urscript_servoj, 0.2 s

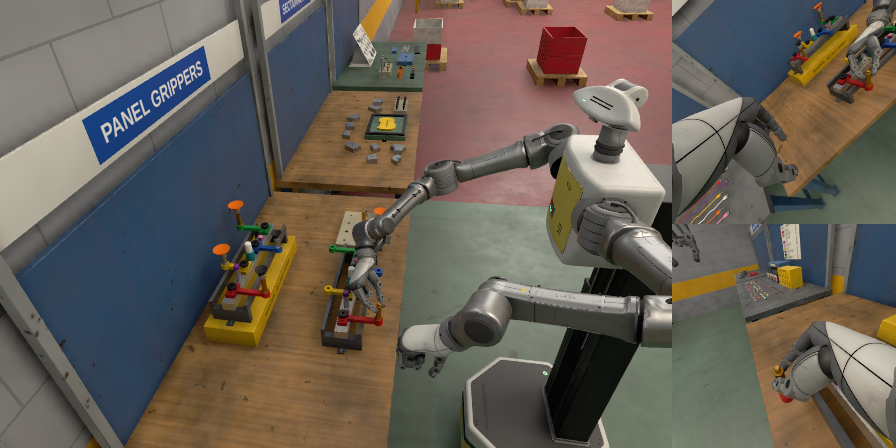R joints 71 13 -67 64 107 -44 9, 626 220 153, -55 42 -72, 62 78 -2, 4, tips 16 36 134, 17 64 136, 7 49 68, -11 47 60. L joints 95 117 -104 121 94 -41 11, 502 551 333, 0 0 -100, -98 20 0, 26, tips 14 -21 134, 16 -80 136, 7 -47 80, -11 -44 71. Torso joints 845. Base. Camera 527 1151 1134, 18 -79 -58, -98 -19 -5
servoj([1.2314, 0.2214, -1.1643, 1.1252, 1.8678, -0.7726, 0.1611]) # right
rq_move(246) # right
set_thumb([0.016, 0.036, 0.134]) # right
set_index([0.017, 0.064, 0.136]) # right
set_middle([0.007, 0.049, 0.068]) # right
set_ring([-0.011, 0.047, 0.060]) # right
servoj([1.6616, 2.0444, -1.8089, 2.1158, 1.6432, -0.7072, 0.1928]) # left
rq_move(191) # left
set_thumb([0.014, -0.021, 0.134]) # left
set_index([0.016, -0.080, 0.136]) # left
set_middle([0.007, -0.047, 0.080]) # left
set_ring([-0.011, -0.044, 0.071]) # left
set_torso([0.845])
set_base([0.000, 0.000, 0.0000])

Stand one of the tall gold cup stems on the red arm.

servoj([1.2302, 0.2195, -1.1658, 1.1238, 1.8667, -0.7717, 0.1600]) # right
rq_move(245) # right
set_thumb([0.016, 0.035, 0.134]) # right
set_index([0.016, 0.064, 0.136]) # right
set_ring([-0.012, 0.047, 0.060]) # right
servoj([1.6619, 2.0443, -1.8086, 2.1153, 1.6440, -0.7078, 0.1921]) # left
rq_move(190) # left
set_base([0.000, 0.000, 0.0002])
